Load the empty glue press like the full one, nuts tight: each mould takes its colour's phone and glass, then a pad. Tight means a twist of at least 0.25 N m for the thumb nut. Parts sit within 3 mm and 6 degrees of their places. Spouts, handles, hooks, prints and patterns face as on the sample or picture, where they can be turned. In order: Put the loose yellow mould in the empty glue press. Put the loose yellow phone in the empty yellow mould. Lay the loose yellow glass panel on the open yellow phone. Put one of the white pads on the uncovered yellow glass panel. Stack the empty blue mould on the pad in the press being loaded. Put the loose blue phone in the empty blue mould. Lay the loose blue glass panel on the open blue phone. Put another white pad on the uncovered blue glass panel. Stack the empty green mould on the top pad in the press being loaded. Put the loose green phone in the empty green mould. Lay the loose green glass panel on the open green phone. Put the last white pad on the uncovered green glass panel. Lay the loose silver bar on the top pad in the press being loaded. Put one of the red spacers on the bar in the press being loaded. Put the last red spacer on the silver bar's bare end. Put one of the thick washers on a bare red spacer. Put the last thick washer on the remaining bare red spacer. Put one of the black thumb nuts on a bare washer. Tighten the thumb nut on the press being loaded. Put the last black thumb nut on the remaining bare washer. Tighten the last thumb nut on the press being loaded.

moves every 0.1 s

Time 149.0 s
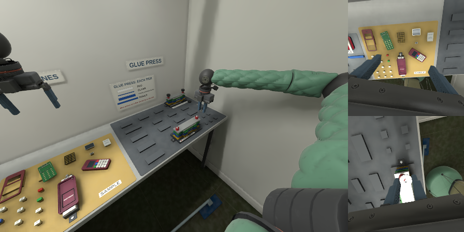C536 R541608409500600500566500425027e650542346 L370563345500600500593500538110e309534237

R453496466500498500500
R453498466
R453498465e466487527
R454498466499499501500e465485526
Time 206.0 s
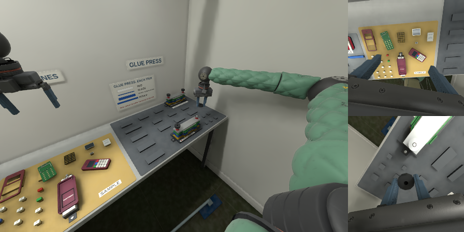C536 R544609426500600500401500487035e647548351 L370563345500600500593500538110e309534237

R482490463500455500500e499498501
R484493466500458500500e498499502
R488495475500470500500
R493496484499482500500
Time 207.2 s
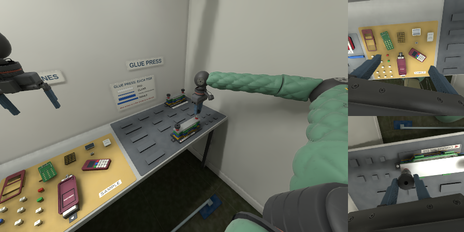C536 R537612411500600500429500430035e648549350 L370564345500600500593500538110e309534237

R500514498
R499509498
R499505499
R500503499
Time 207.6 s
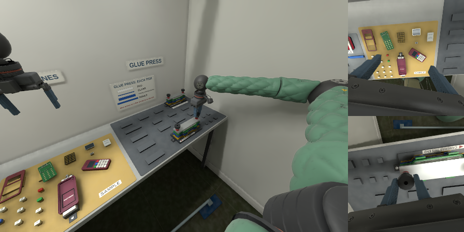C536 R537616411500600500429500430035e648551350 L370564345500600500593500538110e309534237

R500502499
R500501499501504500500
R499499499501523500500e496497504
R499499499500544500500
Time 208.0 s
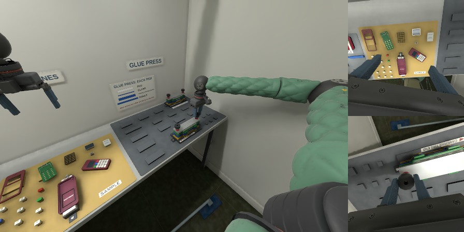C536 R537617411500600500415500447035e648551350 L370564345500600500593500538110e309534237

R499499499500555500500
R499499499501557500500e496499504
R499499499500559500500
R499499499500558500500
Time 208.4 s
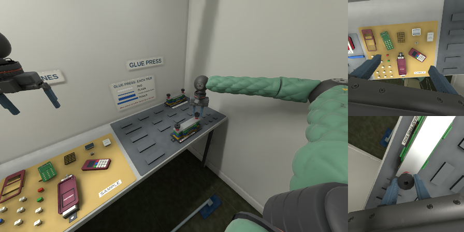C536 R537617411500600500403500526035e648550350 L370563345500600500593500537110e309534237

R499499499501557500500e496499504
R499499499500557500500
R499499499500557500500
R499499499500557500500e495500505
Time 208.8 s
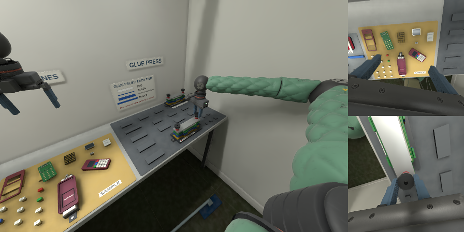C536 R537617411500600500453500589035e648550350 L370563345500600500593500537110e309534237

R499499499500558500500
R499499499500557500500e496498504
R499499499500557500500
R499499499500558500500
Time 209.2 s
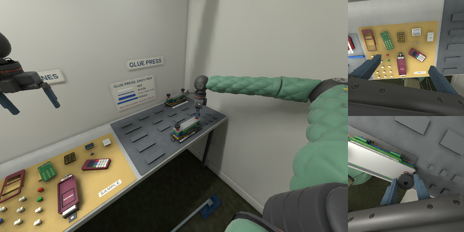C536 R537616411500600500533500595035e648550350 L370563345500600500593500538110e309534237

R499499499500557500500e495498505
R499499499500558500500
R499499499500558500500
R499499499500557500500e495500505
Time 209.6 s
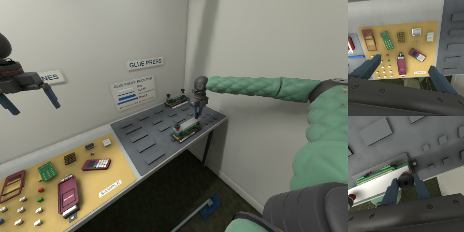C536 R537617411500600500592500539035e648550350 L370564345500600500593500538110e309534237

R499499499500558500500
R499499499500558500500e495499505
R499499499500557500500
R499499499500558500500e495499505
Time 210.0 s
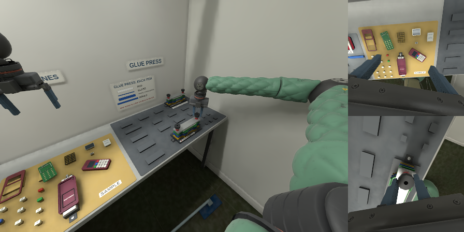C536 R537617411500600500591500459035e648550351 L370564345500600500593500538110e309534237

R499499499500558500500
R499499499500558500500e496497504
R499499499500558500500
R499499499500558500500
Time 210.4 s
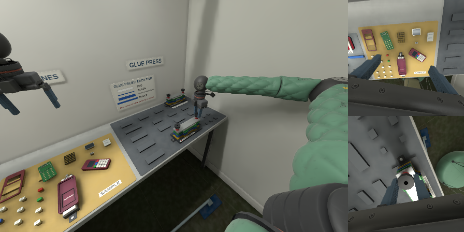C536 R537617411500600500532500405035e647549351 L370563345500600500593500538110e309534237

R499499499500556500500e495500505
R499499499500542500500
R499499499500518500500
hold
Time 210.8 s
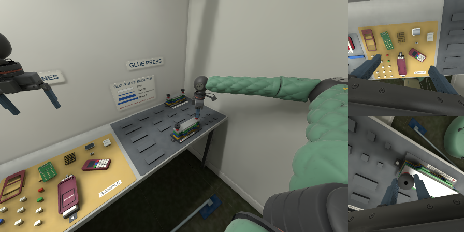C536 R537617411500600500484500401035e647549351 L370564345500600500593500538110e309534237

hold
R499499499500478500510
R499499499500455500509e496499504
R499499499500444500500
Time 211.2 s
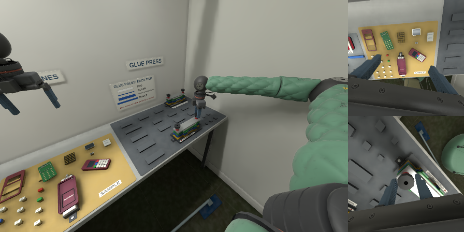C536 R537617411500600500523500403044e647549351 L370563345500600500593500537110e309534237

R499499499500442500500
R500498499500443500500e495500505
R500498498500444500500
R500498498500445500500
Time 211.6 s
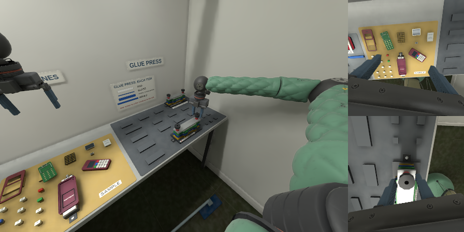C536 R537617411500600500587500450044e648550351 L370564345500600500593500538110e309534237

R500499498500444500500e496501504
R500498499500444500500
R500498499500444500500
R500499499500444500500e496499504
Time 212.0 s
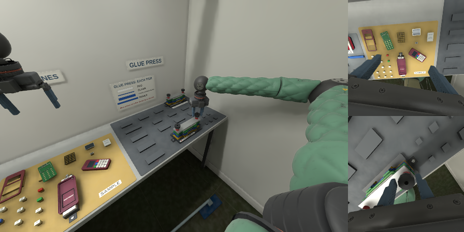C536 R537617411500600500596500528044e648550350 L370564345500600500593500538110e309534237

R500498499500444500500
R500498499500444500500
R500498499500445500500e495501505
R500499499500444500500
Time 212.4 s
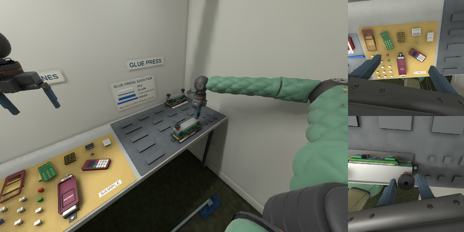C536 R537617411500600500547500589044e648550350 L370564345500600500593500537110e309534237

R500498499500444500500e495500505
R500499499500444500500
R499498499500444500500e495499505
R500499499501444500500
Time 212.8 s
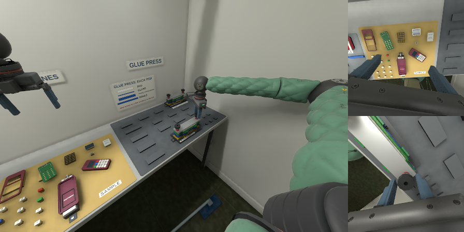C536 R537617411500600500468500595044e648550350 L370564345500600500593500538110e309534237

R500498499501444500500
R500498498500445500500e496499504
R500498498500445500500
R499498499500444500500
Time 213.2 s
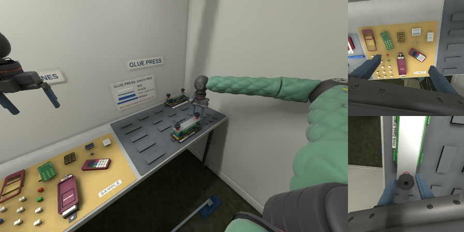C536 R537617411500600500410500544044e648550350 L370563345500600500593500538110e309534237

R500499499500444500500e495500505
R500499499500444500500
R500498499501445500500
R500498499500444500500e495499505
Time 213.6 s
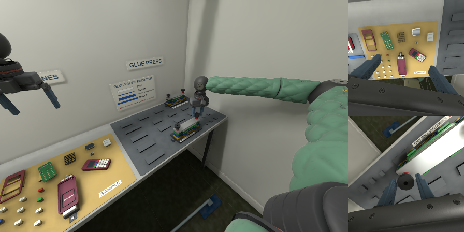C536 R537617411500600500406500466044e648551350 L370564345500600500593500538110e309534237

R500498499500444500500
R499498499500464500484
R500499498500506500500
R500498499500540500500e496500504
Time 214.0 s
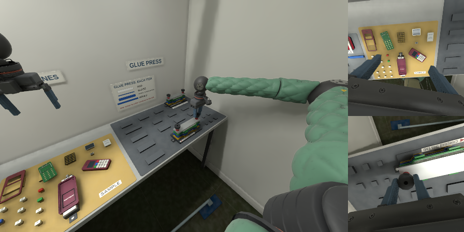C536 R537618411500600500417500444034e648551350 L370564345500600500593500538110e309534237

R500498498500554500500
R500498498500557500500e494498505
R499498498500556500500
R499498498500556500500
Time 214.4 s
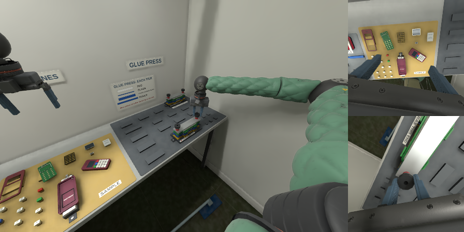C536 R537617411500600500402500520033e648550350 L370563345500600500593500538110e309534237

R499498498500555500500e495500505
R499498498500556500500
R499498498500555500500e496498504
R499498498500556500500
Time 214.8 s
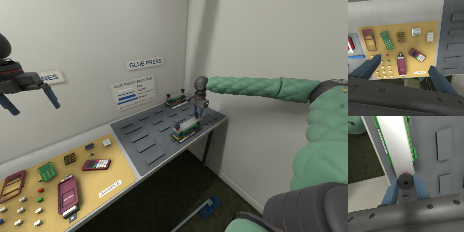C536 R537617411500600500446500584033e648550350 L370564345500600500593500538110e309534237

R499498498500557500500
R499498499500556500500e495498505
R499498499500556500500
R499498499500557500500
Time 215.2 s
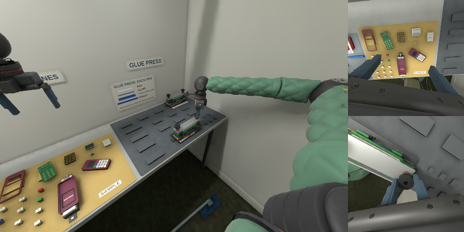C536 R537617411500600500524500597033e648550350 L370564345500600500593500538110e309534237

R499498499500556500500e493498506
R499498499500556500500
R499498499500556500500
R499498499500555500500
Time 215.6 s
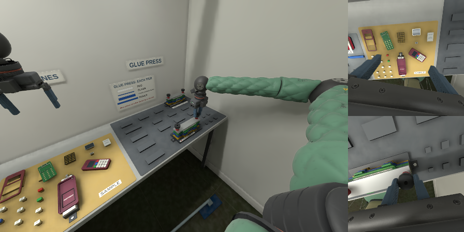C536 R537617411500600500586500551033e648550350 L370563345500600500593500538110e309534237

R499498499500557500500e493497506
R499498499500556500500
R499498500500555500500
R499498500500556500500e495499505
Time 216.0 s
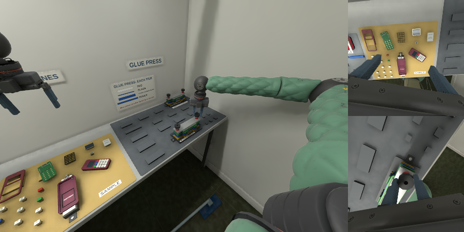C536 R537617411500600500596500473033e648550350 L370563345500600500593500538110e309534237

R499498500500556500500
R499498500500556500500
R500498499500556500500e496499504
R500498499500556500500
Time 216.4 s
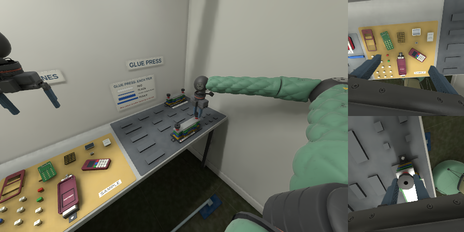C536 R537617411500600500547500412033e648549350 L370563345500600500593500537110e309534237

R500498499500557500500
R500498499500554500500e495500505
R500498499500538500500
R500498499500517500500
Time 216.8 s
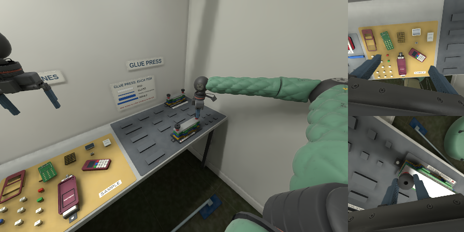C536 R537618411500600500486500401033e648550350 L370564345500600500593500538110e309534237

hold
hold
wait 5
R501498499500478500510
R501498499500456500500e494499505
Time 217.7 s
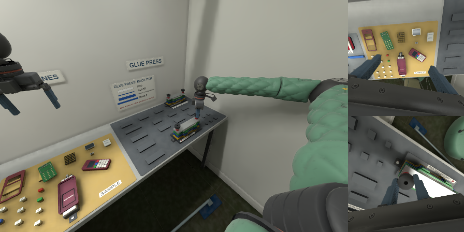C536 R537618411500600500496500400033e648550350 L370564345500600500593500538110e309534237

R501498499500445500500
R500498499500443500500
R500499498500443500500e495501505
R500499499500444500500
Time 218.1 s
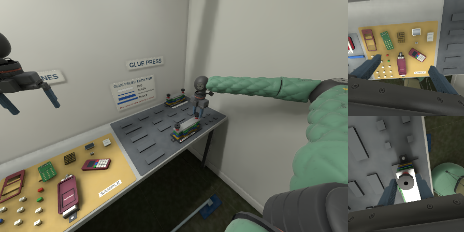C536 R537617411500600500569500427043e648550350 L370563345500600500593500537110e309534237

R500498499500445500500e496498504
R500499499500444500500
R499498499500444500500
R499498499500444500500e494500506
